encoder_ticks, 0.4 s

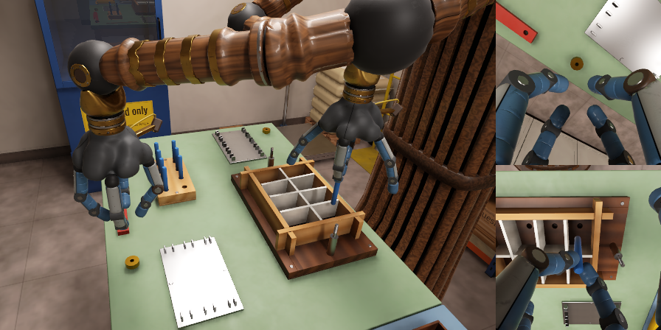R joints 7 56 -96 115 56 -99 62, 372 157 1027, 0 -1 -100, 71 70 0, 5, tips 0 -12 178, 115 0 177, 0 12 178, -116 0 177. L joints 19 73 -93 56 77 -78 31, 842 127 1007, -1 0 -100, -99 14 1, 41, tips 0 30 179, 31 0 179, 0 -30 179, -31 0 179. Torso joints 544. Base. Camera 829 723 1475, -32 -78 -53, -94 35 5
2130,2687,956,3357,2690,917,2755,5,0,-12,178,115,0,177,0,12,178,-116,0,177,2266,2876,994,2681,2923,1155,2395,41,0,30,179,31,0,179,0,-30,179,-31,0,179,544,0,0,2048

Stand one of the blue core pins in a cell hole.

2132,2664,929,3332,2656,946,2742,0,0,17,156,115,0,177,0,-29,142,-116,0,177,2266,2875,995,2681,2923,1155,2400,41,0,30,179,31,0,179,0,-31,179,-30,0,179,544,0,0,2048
